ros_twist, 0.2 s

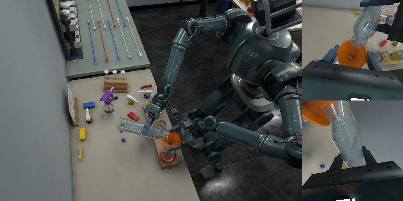R 630 177 219, 62 62 -49, 24 44 87, 55. L 526 231 187, 72 -20 -67, -28 -96 -1, 79. Base. Camera 785 681 1087, -21 -60 -78, -96 28 4

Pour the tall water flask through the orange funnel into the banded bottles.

right_twist: {linear: {x: 0.000, y: 0.000, z: 0.000}, angular: {x: 0.00, y: 0.00, z: 0.00}}
right_gripper: {position: 0.049}
left_twist: {linear: {x: 0.000, y: 0.000, z: 0.000}, angular: {x: 0.00, y: 0.00, z: 0.00}}
left_gripper: {position: 0.073}
cmd_vel: {linear: {x: 0.000, y: 0.000}, angular: {z: 0.00}}
